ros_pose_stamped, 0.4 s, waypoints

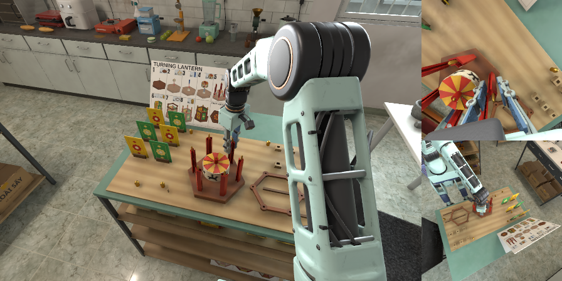R 550 214 139, 0 0 -100, 87 -49 0, 29. Base. Camera -1 155 720, 68 17 -71, 25 -97 0
pose: {position: {x: 0.5505, y: 0.2140, z: 0.1388}, orientation: {x: -0.864, y: -0.503, z: 0.000, w: 0.001}}
gripper: {position: 0.0287}
base: {forward: 0.0000, left: 0.0000, turn_left: 0.000}

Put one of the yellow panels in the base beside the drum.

pose: {position: {x: 0.5514, y: 0.2142, z: 0.1508}, orientation: {x: -0.864, y: -0.503, z: -0.001, w: 0.001}}
gripper: {position: 0.0355}
base: {forward: 0.0000, left: 0.0001, turn_left: 0.000}
